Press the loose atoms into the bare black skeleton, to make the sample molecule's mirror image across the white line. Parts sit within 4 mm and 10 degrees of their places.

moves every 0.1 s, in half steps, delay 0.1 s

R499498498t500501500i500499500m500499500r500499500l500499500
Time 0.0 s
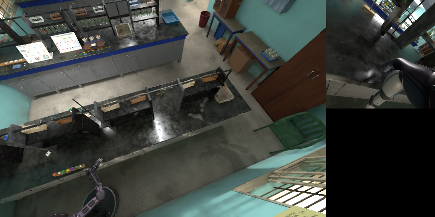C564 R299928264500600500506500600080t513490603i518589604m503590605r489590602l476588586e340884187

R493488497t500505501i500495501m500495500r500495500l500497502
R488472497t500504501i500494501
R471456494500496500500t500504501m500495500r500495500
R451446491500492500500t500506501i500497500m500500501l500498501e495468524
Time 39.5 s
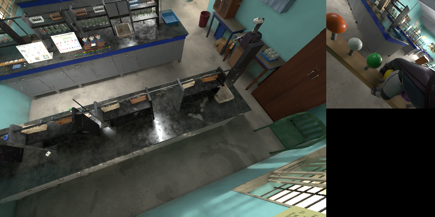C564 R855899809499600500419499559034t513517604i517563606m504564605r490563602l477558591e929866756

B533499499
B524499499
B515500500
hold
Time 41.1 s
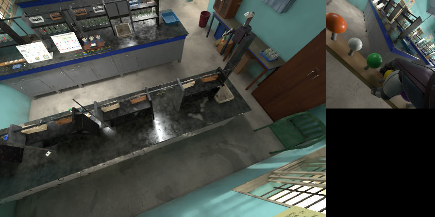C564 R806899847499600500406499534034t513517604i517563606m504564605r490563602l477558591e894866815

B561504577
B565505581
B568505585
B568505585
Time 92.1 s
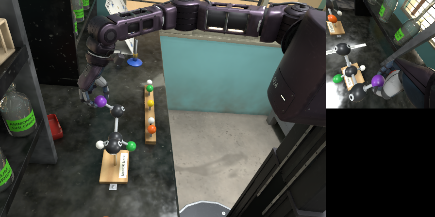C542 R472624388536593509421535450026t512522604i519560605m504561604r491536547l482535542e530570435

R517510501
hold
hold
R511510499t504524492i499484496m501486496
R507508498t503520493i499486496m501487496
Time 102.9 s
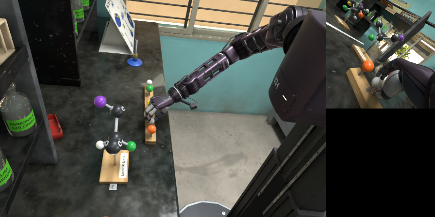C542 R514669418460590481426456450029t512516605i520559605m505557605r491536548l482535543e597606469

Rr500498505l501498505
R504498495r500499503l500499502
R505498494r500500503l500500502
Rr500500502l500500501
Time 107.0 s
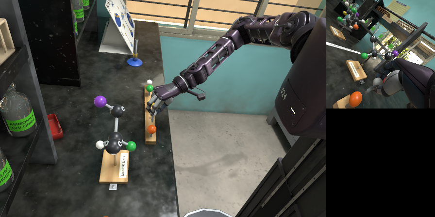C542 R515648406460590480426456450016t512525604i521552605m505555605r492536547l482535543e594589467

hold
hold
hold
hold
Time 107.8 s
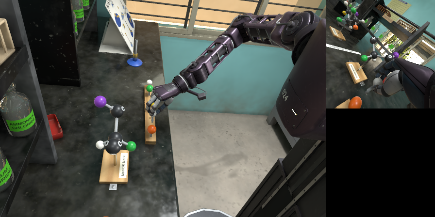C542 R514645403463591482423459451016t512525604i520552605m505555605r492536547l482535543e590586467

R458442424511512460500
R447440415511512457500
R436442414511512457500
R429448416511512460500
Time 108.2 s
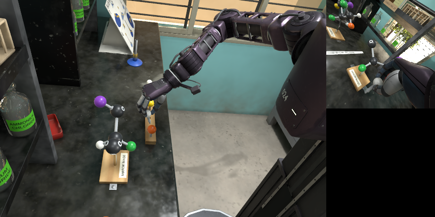C542 R507634390486599490412483456016t512524604i521552605m505555605r492536547l482535543e569584461

R422452418511512460500
R421456420510512462500
R415462420510512465500e395450384
R414468422509512466500e407430378
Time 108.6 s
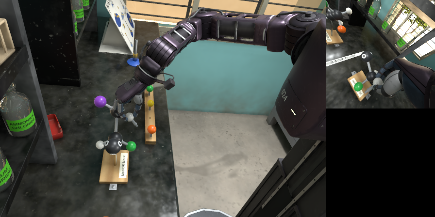C542 R493625375513599498408511463016t512524604i521552605m505555605r492536547l482535543e545580442

R412474428509512469500e422422370
R414478432508512471500e437432354
R426486442507510475500e457458351
R439494452506510479500e475484351
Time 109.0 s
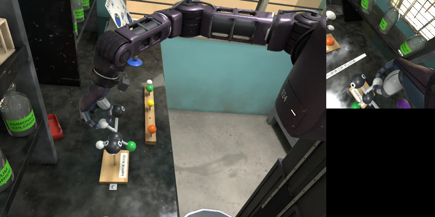C542 R476620360536593502411535471016t513524604i521552605m505555605r492536547l482535543e528566416

R466506466506506487500e491502386
R491516480503504492500e500508436
R503516492
hold
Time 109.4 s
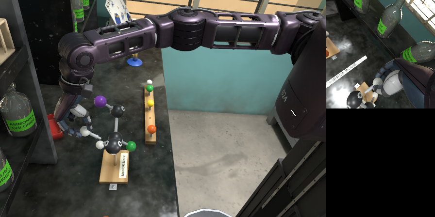C542 R469620353547588503414546476016t513524604i521552605m505555605r492536547l482535543e525564393

R503502500
hold
hold
hold
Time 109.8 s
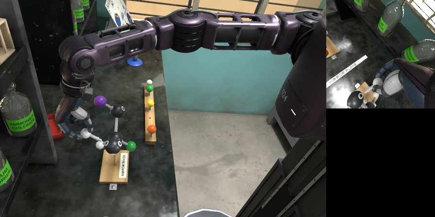C542 R469621353547588503414546477016t513524604i521552605m505555605r492536547l482535543e525565393

hold
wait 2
Rt500514495m500491496
R506498499
hold
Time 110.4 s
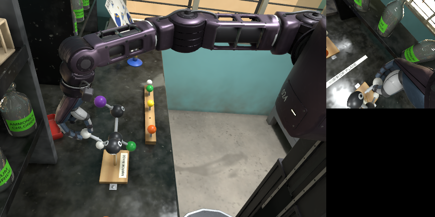C542 R469621353547588503414546477016t512524604i521552605m505555605r492536547l482535543e525565393

hold
hold
hold
R508504496500500503500
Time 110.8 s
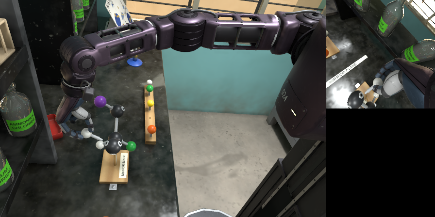C542 R469621353547588503414546477016t512524604i521552605m506555605r492536547l482535543e525565394

R515508497t501517495i498494498m499490496
R517510498
R514506501
R513506500
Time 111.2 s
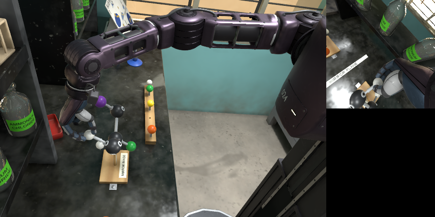C542 R471622353545589503414545477016t512525604i520552605m505555605r492536547l482535543e525565397

R511506499
R511506499
R511506499
R511506499
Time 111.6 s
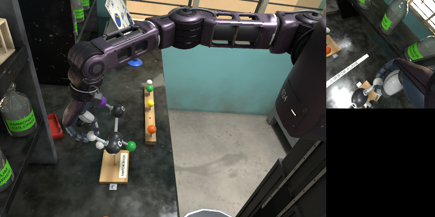C542 R473623353545589503414545477016t512525604i520553605m505555605r492536547l482535543e526566399

R511506499
hold
hold
hold
R511502499t502524490i498489496m500485493
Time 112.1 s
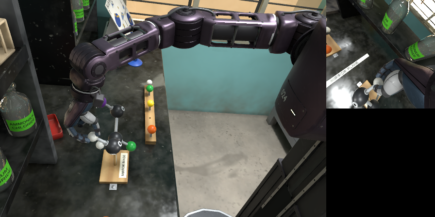C542 R473624353545589503413545477016t512525604i520553605m505555605r492536547l482535543e526566400

R517502498t503529487i498486495m500483492
R520506498m500482492
R521508499
R523510500
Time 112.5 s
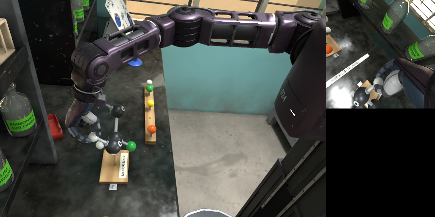C542 R474624353545589503413544477015t511527604i520553605m507556605r492536547l482535543e526566402

R523510500
R518508499
Rt506527488m497480491
R518508499
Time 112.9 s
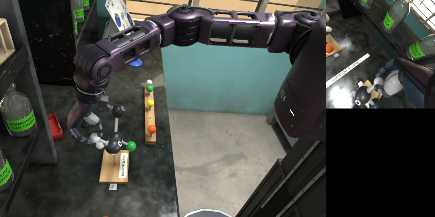C542 R475624353544590502413544477015t510527603i520552605m508557605r492536547l482535543e526566404

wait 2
R513508500t505526488m497484494
R507508501t505522491i498489496m497486496
R503504500t504520493i498490497m498487497
R498502499t504518493i498491497m499488496
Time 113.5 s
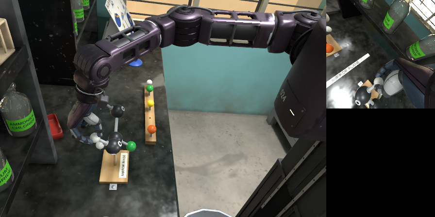C542 R475624353545590502413544477015t510527603i520552605m505557605r492536547l482535543e526566403

R498500499t504516494i498492497m500488496
R498500499t502512496i499494498m500492497
Rt501505499i500498500m500497500
R501498498t499500500i500501500m500502500
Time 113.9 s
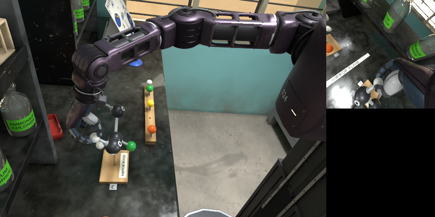C542 R475624353545589503414545477016t511526604i520553605m505556605r492536547l482535543e526567401

Rt500498500i500503500m500504500
R501498498t500497500i500504500m500505500
hold
Rm500499500
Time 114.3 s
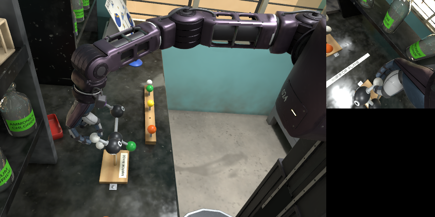C542 R474624353546589503414545477022t511523604i520555605m505560605r492536547l482535543e526567401

Rt500498500i500501500r500499502l500500501
R501496498t501493500i500506500m500503500r500498505l500498504
R499482502499498504500t501488500i500511500m500509500r500500504l500499503
R495466509498494509500t502490500r500499503l501498504
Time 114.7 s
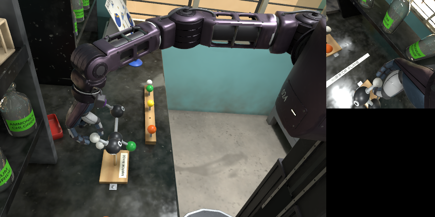C542 R474624353545589503414545477029t511519604i520560605m505561605r492534550l482534545e526567401

R506452525495488516500r500500502l501499503
R522448543493480525500l501499503
R544454563491474534500r500500502
R563468575490470538500e552480648
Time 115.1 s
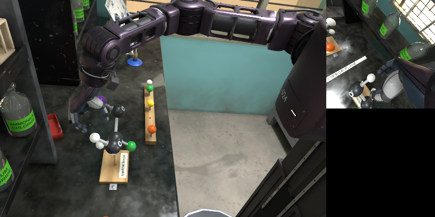C542 R475615359533594504411532467045t513511604i520568605m505569605r492534553l482533549e527563412

R575486582489470540500r500500502l500500501
R581504582489468540500
R580522579490470538500
R580534576489470537500r500500501
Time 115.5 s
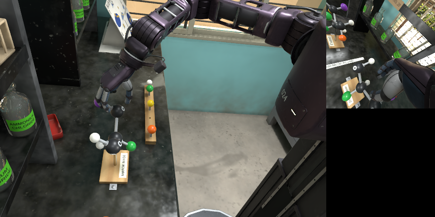C542 R488613375505600501415504447045t513510604i520568605m505569605r492534555l482533550e540561440

R577546574490472535500
R574554571491474534500
R569564567491476531500
R564570564492476529500
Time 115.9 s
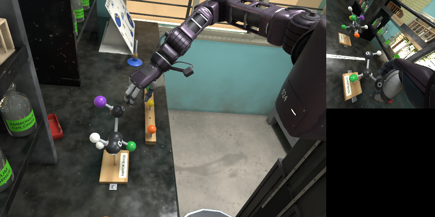C542 R502622390480598493428481433045t513510604i520568605m505569605r492534555l482533550e562569460

R559578557493478528500
R555580553493478528500
R548578546494482523500
R540574539494484521500
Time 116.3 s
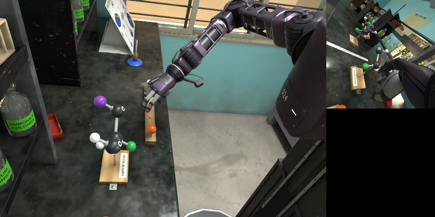C542 R513637401463592484445464425045t513510604i520568605m505569605r492534555l482533550e581575468

R532572530495486516500
R526570525497488513500
R515558517498494509500
R507544508
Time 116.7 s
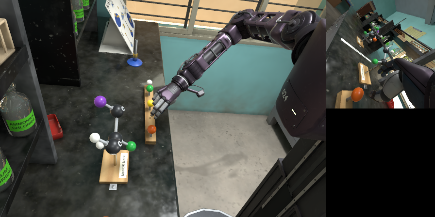C542 R519651407455587477456457421045t513510604i520568605m505569605r492534555l482533550e591584468

R502526501
hold
R500502497
hold
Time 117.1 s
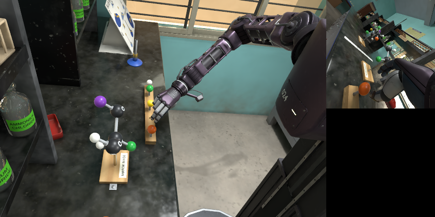C542 R519655408455586477457456421045t513510604i520568605m505569605r492534555l482533550e592588466

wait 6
R497500498
hold
hold
hold
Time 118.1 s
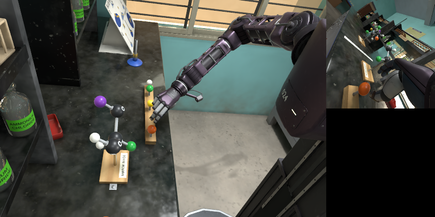C542 R519655408455586477456456421045t513510604i520568605m505569605r492534555l482533550e592588466

R494518495t500504500i500497500m500496500
R489538491t500505500i499497500m500497499
R484552488t500503500m500497500
R483550489t500505500i499497500m500498500
R486540492t500499500i501500500m500500501
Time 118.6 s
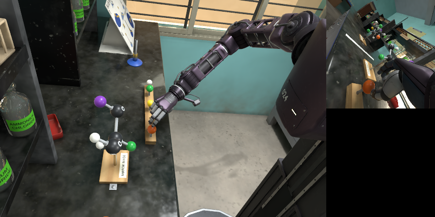C542 R517662407455586477457456422039t513514604i520565605m505566605r492534555l482533550e589593464

R492530494t500499500i501500500m500499500
Rt500499500
R500506497
hold
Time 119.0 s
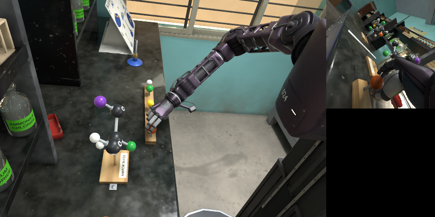C542 R515668406455586477457456421038t513514604i520565605m505565605r492534555l482533550e587598461

Rt500504500i499495500m500495500
hold
Rt500504500i500495500m500495500
Rt500504500i500495500m500495500
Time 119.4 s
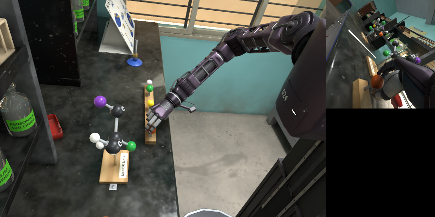C542 R515668406455586477456456421032t513516604i520561605m505561605r492534555l482533550e587598460

Rt500499500i500495500m500495500
Rt500501500i500499500m500499500
Rt500507499i500498499m500498499r500500499l500500499
Rt501515497i499496499m500497498r500500497l500500498
